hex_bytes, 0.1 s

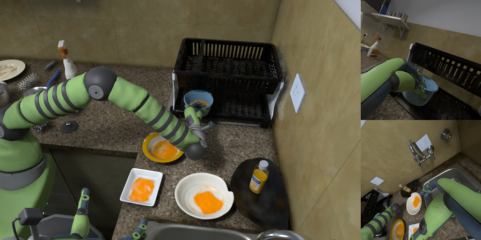R -140 515 274, 16 45 88, 86 38 -35, 118, tips 15 -28 141, 23 110 144, 6 110 144. L 104 727 836, 50 39 77, 67 39 -63, 0, tips 14 -33 146, 23 -48 143, 6 -48 144. Camera 1714, 0 68 73, 100 0 0

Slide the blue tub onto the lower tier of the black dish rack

80080080080080080000080080080080080080080080080081478F8BA800800800FFF800800800800800800800800800
